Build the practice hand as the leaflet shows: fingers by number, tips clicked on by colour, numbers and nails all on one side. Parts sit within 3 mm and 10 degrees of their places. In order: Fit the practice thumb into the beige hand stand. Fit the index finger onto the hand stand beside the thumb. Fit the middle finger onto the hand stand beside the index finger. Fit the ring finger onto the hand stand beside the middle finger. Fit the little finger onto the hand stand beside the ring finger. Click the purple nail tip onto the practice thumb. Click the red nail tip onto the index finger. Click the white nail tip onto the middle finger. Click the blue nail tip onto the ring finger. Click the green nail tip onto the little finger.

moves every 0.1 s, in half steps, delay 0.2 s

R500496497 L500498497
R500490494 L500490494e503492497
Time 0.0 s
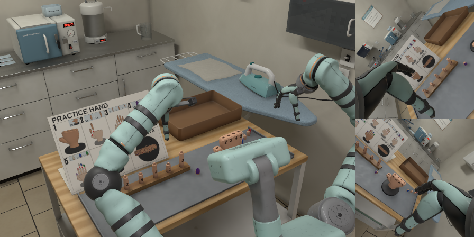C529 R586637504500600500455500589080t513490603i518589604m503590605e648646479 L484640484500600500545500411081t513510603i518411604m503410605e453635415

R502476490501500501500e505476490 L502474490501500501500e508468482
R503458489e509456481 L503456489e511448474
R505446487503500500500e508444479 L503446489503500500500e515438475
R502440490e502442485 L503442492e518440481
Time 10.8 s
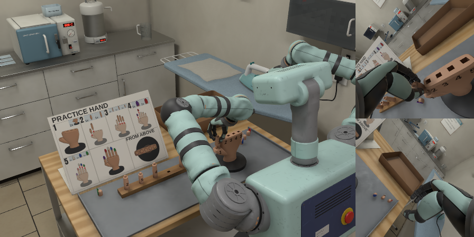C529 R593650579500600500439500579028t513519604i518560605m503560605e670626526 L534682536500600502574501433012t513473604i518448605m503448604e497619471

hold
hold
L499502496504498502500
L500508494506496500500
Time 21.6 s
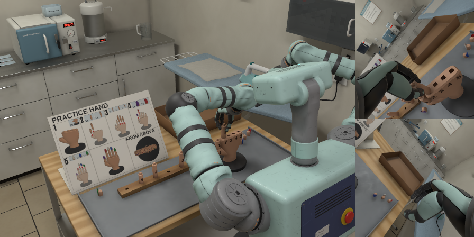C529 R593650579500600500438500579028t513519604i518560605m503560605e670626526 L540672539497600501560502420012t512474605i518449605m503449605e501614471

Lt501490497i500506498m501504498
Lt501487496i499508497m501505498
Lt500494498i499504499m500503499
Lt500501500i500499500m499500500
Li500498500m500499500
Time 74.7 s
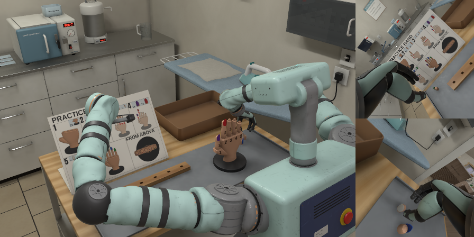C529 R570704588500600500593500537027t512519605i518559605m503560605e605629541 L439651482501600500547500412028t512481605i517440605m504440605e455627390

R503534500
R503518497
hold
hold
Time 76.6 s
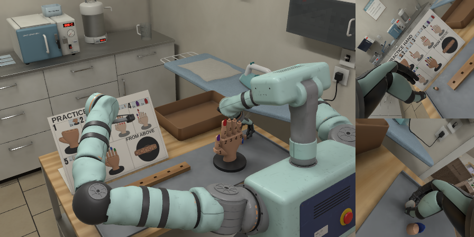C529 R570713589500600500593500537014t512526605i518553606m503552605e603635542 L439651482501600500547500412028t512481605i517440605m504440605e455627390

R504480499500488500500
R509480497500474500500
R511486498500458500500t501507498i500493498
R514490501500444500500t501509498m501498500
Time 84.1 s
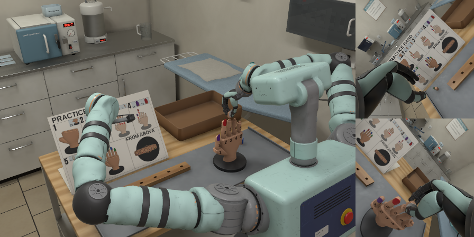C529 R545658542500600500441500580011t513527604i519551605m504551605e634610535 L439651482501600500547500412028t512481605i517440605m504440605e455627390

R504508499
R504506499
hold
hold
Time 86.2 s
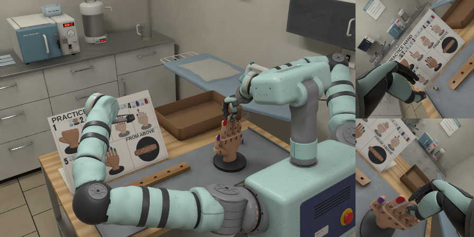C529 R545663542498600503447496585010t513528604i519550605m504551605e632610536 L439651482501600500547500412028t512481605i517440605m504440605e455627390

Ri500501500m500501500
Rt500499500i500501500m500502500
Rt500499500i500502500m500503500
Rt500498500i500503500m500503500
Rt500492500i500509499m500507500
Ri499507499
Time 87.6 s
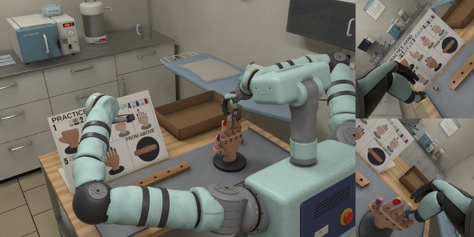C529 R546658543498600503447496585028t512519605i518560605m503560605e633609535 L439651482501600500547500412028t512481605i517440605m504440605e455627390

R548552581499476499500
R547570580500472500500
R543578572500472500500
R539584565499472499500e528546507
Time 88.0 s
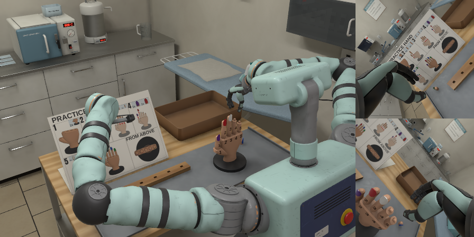C529 R553660557499600502436498577028t513519605i518560605m503560605e644616536 L439651482501600500547500412028t512481605i517440605m504440605e455627390

R533588556499472499500
R529594549500472500500
R524592538500474500500
R517586528500480500500
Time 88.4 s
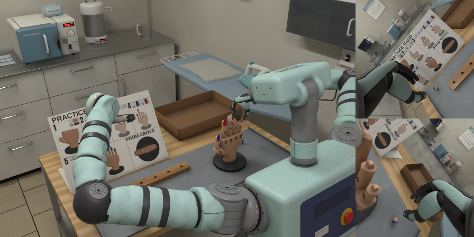C529 R561679572499600500421500561028t513519605i518560605m503560605e651627538 L439651482500600500547500412028t512481605i517440605m504440605e455627390

R511574515500484500500
R505558506501488499500
R503534500
R501512499501498501500
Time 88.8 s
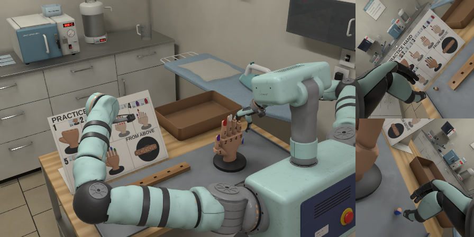C529 R565699578500600499412500547028t513519605i518560605m503560605e652637540 L439651483500600500547500412028t512481605i517440605m504440605e455627390

hold
R501496499500500500500
hold
R500498497
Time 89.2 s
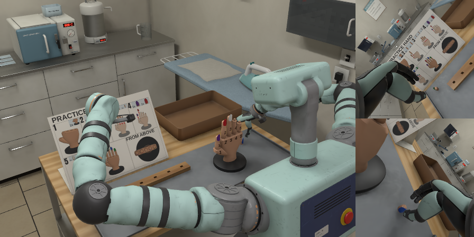C529 R565704579500600500411500545028t513519605i518560605m503560605e651640540 L439651482500600500547500412028t512481605i517440605m504440605e455627390

R500508497
R500526497
R499536499
R500536500
R501526499e488508505
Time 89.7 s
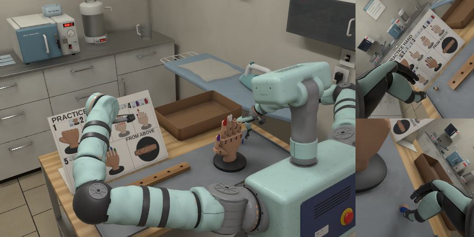C529 R565706579500600500411500545028t513519605i518560605m503560605e651641541 L439651482501600500547500412028t512481605i517440605m504440605e455627390

hold
R503498497501498499500
hold
R501496499500500500500
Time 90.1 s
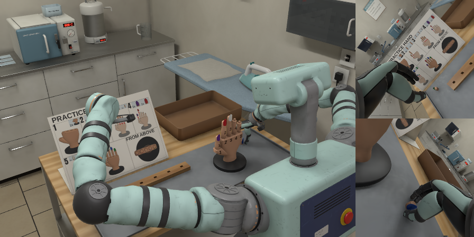C529 R565713579500600500411500545028t513519605i518560605m503560605e649643542 L439651483501600500547500412028t512481605i517440605m504440605e455627390

hold
Rt500505500i500494500m500495500
R500496500m500490500
Rt500505500i500494500m500495500
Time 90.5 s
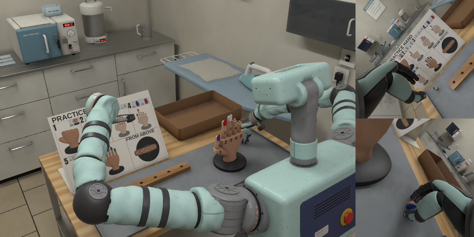C529 R565713579500600500410501544028t513519605i518560605m503560605e649643542 L439651483501600500547500412028t512481605i517440605m504440605e455627390

Rt500505500i500494500m500495500
Rt500504500m500497500
Rt500501500i500498500m500499500
Rt501504498i500497498m500499499
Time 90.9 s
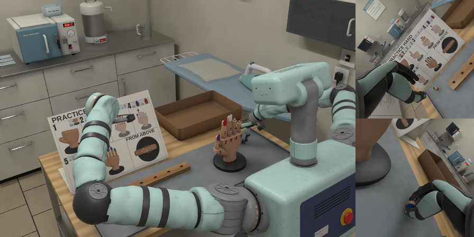C529 R565712579500600500410501544015t513525605i518553606m503552605e649643542 L439651483501600500547500412028t512481605i517440605m504440605e455627390

Rt501508497i499494498m500499499
R500490497t501510497i499494498m500498499
R500474497500502500500i499493498m500498499
R500454494500506500500m500497499
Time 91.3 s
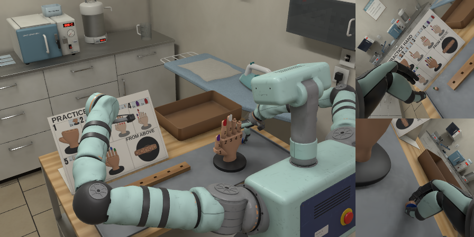C529 R565712579501600500410501544013t513526604i518552605m503551605e649643542 L439651483501600500547500412028t512481605i517440605m504440605e455627390

R499436490500510500500t501509498i500492498
R495418483500516500500
R491404473500522500500t501510497i500492497
R486400464500526500500t501511497i500491497
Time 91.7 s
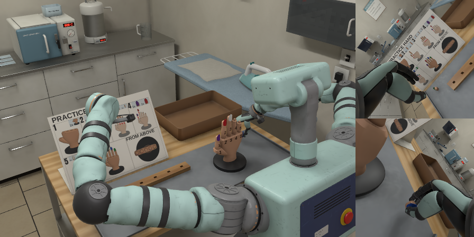C529 R564701578500600500413500550012t513527604i517552606m503551605e650638541 L439651483501600500547500412028t512481605i517440605m504440605e455627390

R482398457500528500500t501512496m501497499
R478400447500528500500
R475406441499528499500t502512496e472448493
R474412437499528499500e468444492
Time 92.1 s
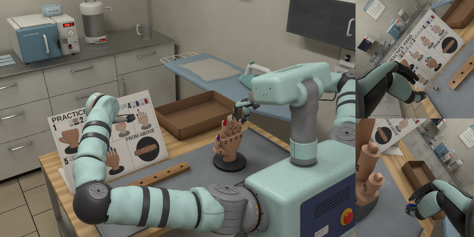C529 R561680570500600500425500566011t512527604i518551605m503551605e651629538 L439651482501600500547500412028t512481605i517440605m504440605e455627390

R473418432500526500500
R473432432500522500500
R474448437499518499500
R479474451499512499500
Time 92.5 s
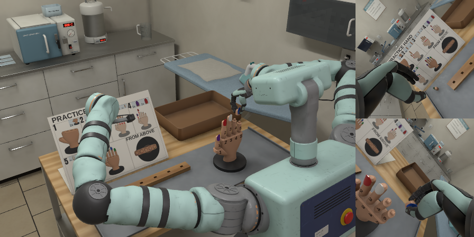C529 R555662556500600500440500580011t512527604i519551605m504551605e645617536 L439651482501600500547500412028t512481605i517440605m504440605e455627390

R487502468500508500500
R495514483
Rt502507498i499493498m500497499
Rt503507498
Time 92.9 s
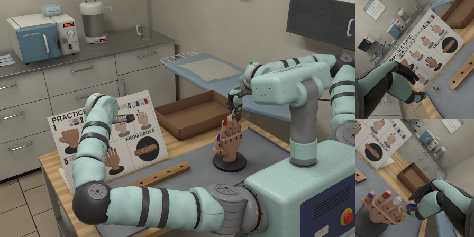C529 R550658547500600500447500585011t512527604i519551605m504551605e638610535 L439651482501600500547500412028t512481605i517440605m504440605e455627390

hold
Rm500498499
R503502497500502500500
R506508497503506503500
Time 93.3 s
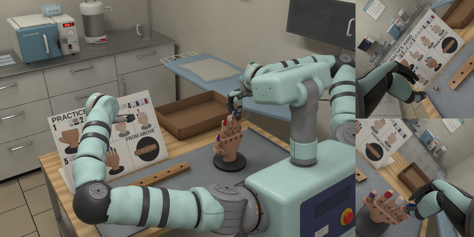C529 R550659546500600500447500585012t514526604i518551606m504550605e638611535 L439651482501600500547500412028t512481605i517440605m504440605e455627390

R506512497
R504510499501502501500
R504508499
R503506497
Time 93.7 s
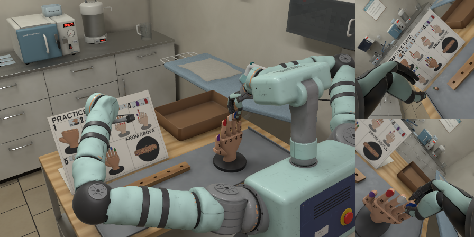C529 R551661546499600501449498586012t514526604i518551606m504550605e638611535 L439651482501600500547500412028t512481605i517440605m504440605e455627390

R501504499
Rt500509497i499492497
Rt500511497m500498499
Rt501512496i499491496m500497499
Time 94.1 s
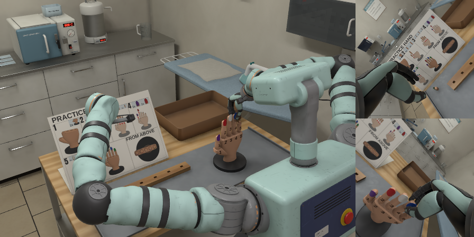C529 R551663546499600502450498586012t514526604i518551606m504550604e638612535 L439651482501600500547500412028t512481605i517440605m504440605e455627390

Ri499491497
R504502499501502501500t502518494i499487495m500495498
R504502499504506502500t502519493i499486495
R503506497504508502500
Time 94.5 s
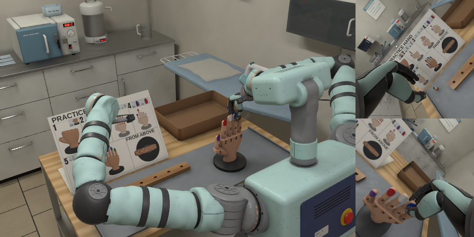C529 R551663546499600502450498586011t513527604i518551605m504550604e638612535 L439651482501600500547500412028t512481605i517440605m504440605e455627390

R501510499
R503514500
R503516500
R503516500
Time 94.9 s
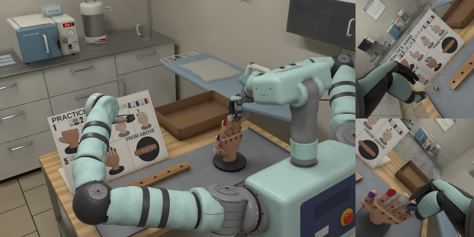C529 R551663546497600504453495588010t513528604i518551605m503550604e637611535 L439651482501600500547500412028t512481605i517440605m504440605e455627390

R503512500
R503508500
R503502500
R503500500
hold
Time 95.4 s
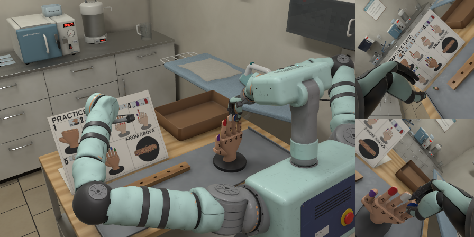C529 R551665546497600504453495588010t513528603i518551605m503550604e637612536 L439651482501600500547500412028t512481605i517440605m504440605e455627391

hold
hold
Rt501509498i499492498m500497499
Rt500499500i500499500m500499500
Ri500501500m500501500
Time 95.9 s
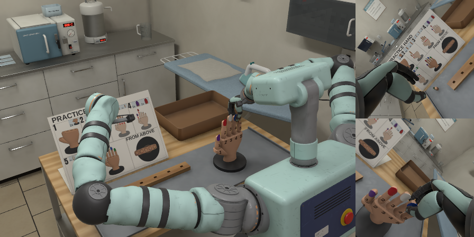C529 R551665546498600504453495588011t513528604i518552606m503550604e637612536 L439651482501600500547500412028t512481605i517440605m504440605e455627390

Rt500499500i500502500m500502500
Rt500499500i500502500m500503500
Rt500498500i500503500m500503500
Rt500493500i500507499m500507500
Ri499505499
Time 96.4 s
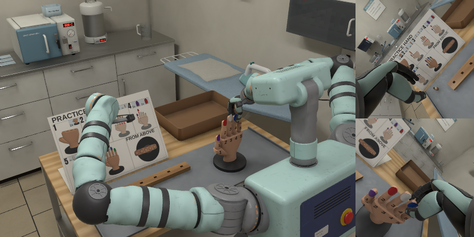C529 R551665546498600504453496588015t512526604i519554606m503552604e637612536 L439651483501600500547500412028t512481605i517440605m504440605e455627390

Ri499504500m500505501
hold
R503486500 L497504503500504500500
R501470499t500500501 L491518511500514500500
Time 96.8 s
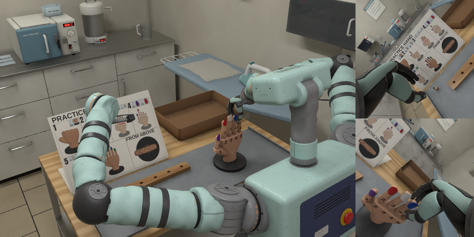C529 R551665546498600504453496588027t512519604i518560605m503559605e637612536 L439651482501600500547500412028t512481605i517440605m504440605e455627390

R508450503 L484540518500528500500
R518434511499498499500 L476564525501542501500
R537434528499496499500 L473584527501556501500
R565446549497492500500 L472598529500568500500
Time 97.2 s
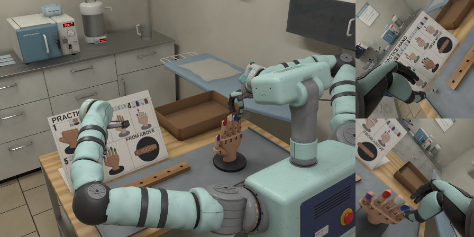C529 R552657547498600504453496588028t512519605i518560605m503559605e638610534 L436658486501600500533500405028t512481605i517440605m504440605e454629392

R583460563497490500500 L472604531501574501500
R591472569499490499500 L475604532501576501500
R592482570499490499500 L476600527500570503500
R592490570497490497500 L478592523500560503500
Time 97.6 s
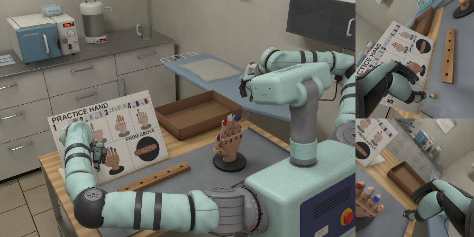C529 R566647558498600502447497585028t512519605i518560605m503559605e652612531 L429680492501600500481500402028t512481605i517440605m504440605e450641401

R585498565497490497500 L482576516500546503500
R578506558500492497500 L490558510500532503500
R565516546501494499500 L496536504501520501500
R546526531500496500500 L499514501
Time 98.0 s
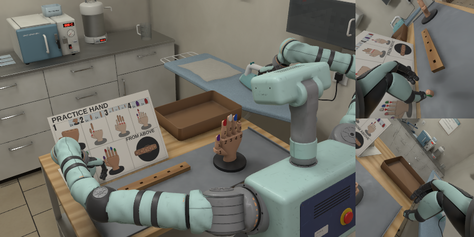C529 R585646573499600500441500581028t512519605i518560605m503559605e665618526 L425700497501600500443500418028t512481605i517440605m504440605e451655419

R528524518 L501500499500502503500
R511510506501498499500
L500496497
hold
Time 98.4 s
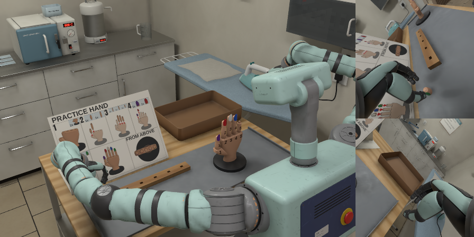C529 R594651580500600500439500579028t512519605i518560605m503559605e670622524 L424704498500600500438500422028t512481605i517440605m504440605e452659424

R500498497
hold
hold
R500498497
hold
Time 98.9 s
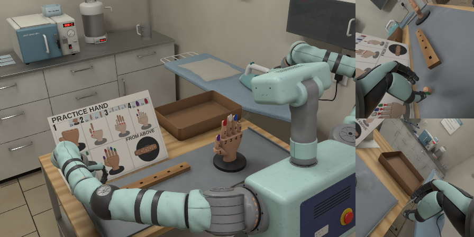C529 R594651580500600500438500579028t512519605i518560605m503559605e671622524 L424703498500600500438500422028t512481605i517440605m504440605e452658424

hold
hold
L503516497e503504506
L502536496
L500540497
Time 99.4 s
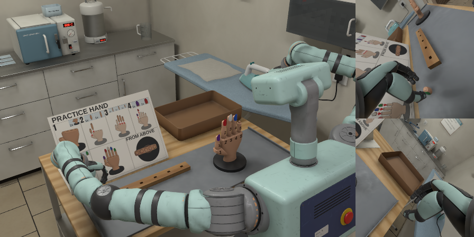C529 R593651580500600500438500579028t512519605i518560605m503559605e671622524 L424704498500600500438500421028t512481605i517440605m504440605e452658424

R500496497 L501534499
L501518499
hold
hold
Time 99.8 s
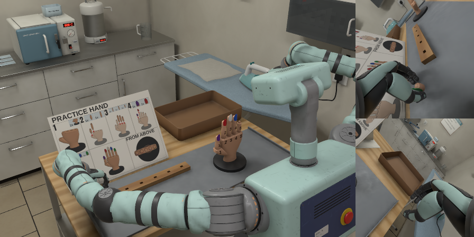C529 R593651580500600500438500579028t512519605i518560605m503559605e671622524 L424713498500600500438500422028t512481605i517440605m504440605e453662425

hold
L503496497t500494500i500505500m500506500
L503494497m500510500
Lt500494500i500505500m500505500
Lt500494500i500505500m500505500
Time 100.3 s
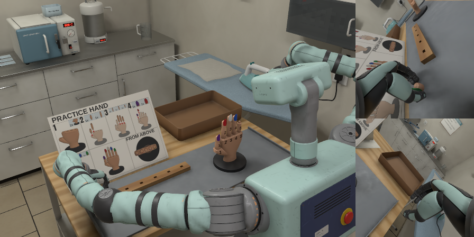C529 R593651580500600500438500579028t512519605i518560605m503559605e670622524 L424713498500600500438500421024t512479605i517442605m504442605e453662425

Li500505500m500503500
Lt500496499i500502500m500502500
Lt501492497i500504498m500503498
L503496497t501487495i500507497m500504498
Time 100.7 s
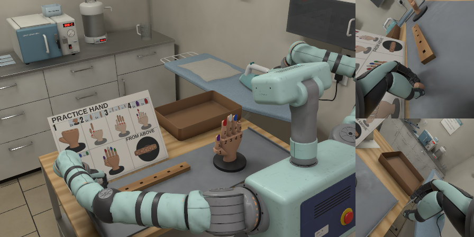C529 R593651580500600500438500579028t512519605i518560605m503559605e670622524 L424712498500600500438500421014t513474605i517447606m504448606e453662425

L506482497500498500500
L511466498500496500500t501488496m500505498
L537460499500494500500i500508498
L566462501500492500500
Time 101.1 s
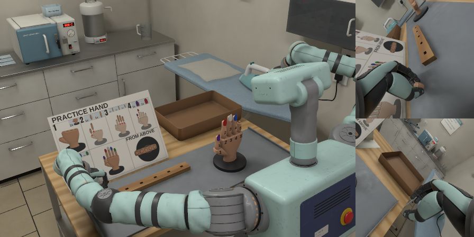C529 R593651580500600500438500579028t512519605i518560605m503559605e670622524 L425710498500600500439500421011t513472604i518448605m504448605e453661424

L592470502501488499500
L610476504501486499500e493474452
L619486504501484499500
L619492504501482499500
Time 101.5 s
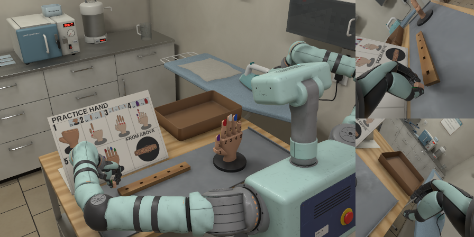C529 R593651580500600500438500579028t512519605i518560605m503559605e671622524 L440703499499600500445499416011t513472604i518448605m503448605e450657413

R501498499 L619498504500482497500
L617502506500482497500
L612510506500484497500
L605518504501486499500
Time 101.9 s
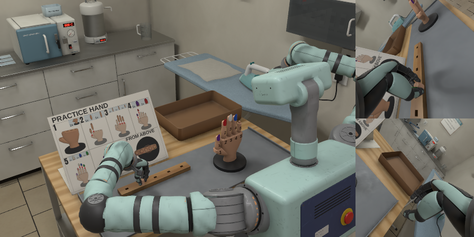C529 R593651580500600500438500579028t512519605i518560605m503559605e670622524 L466703500499600500457499410011t513472604i518448605m503448605e450652407

L585524503501490499500
L561528501501492499500
L533530500
L513526499
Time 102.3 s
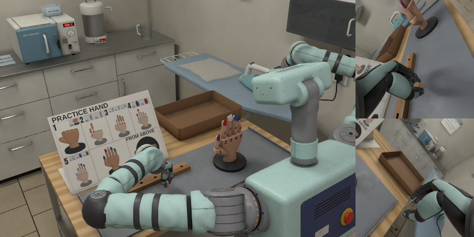C529 R594651580500600500438500579028t512519605i518560605m503559605e670622524 L487708501499600500466500406011t513472604i518448605m503448605e450653412

L504514499
hold
L500498497
hold
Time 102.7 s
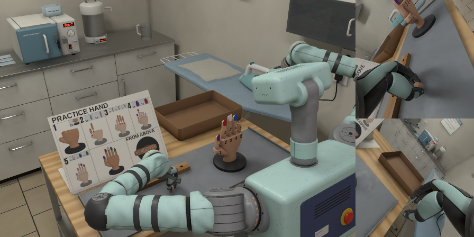C529 R593651580500600500438500579028t512519605i518560605m503559605e670622524 L490712502500600500467500406011t513472604i518448605m503448605e450657414

hold
hold
hold
L497498497
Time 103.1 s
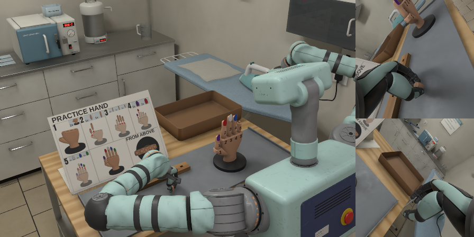C529 R594651580500600500438500579028t512519605i518560605m503559605e670622524 L490712502500600501467500406011t513472604i518448605m503449605e450657414

hold
hold
hold
Lt500494499i499504499m500503499
Lt500501500i500501500m500501500
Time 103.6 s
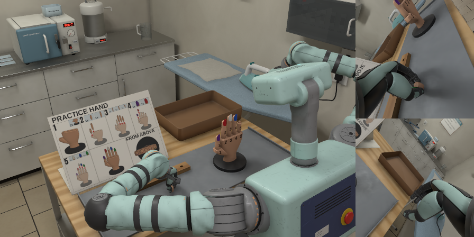C529 R594651580500600500438500579028t512519605i518560605m503559605e670622524 L489712502500600501467500406011t513472604i518448605m503449605e450657414

Li500499500m500499500
Lt500501500i500498500m500498500
Lt500501500i500497500m500497500
Lt500502500i500497500m500496500
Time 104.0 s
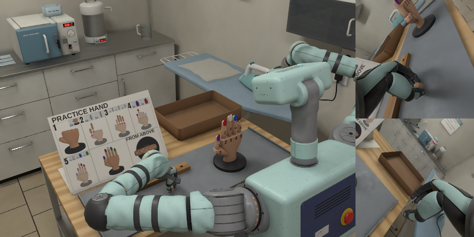C529 R594651580500600500438500579028t512519605i518560605m503559605e670622524 L489712502500600500467500406014t513474604i518447605m503448605e450657414

L501498499t500506500i500494500m500494500
hold
hold
hold
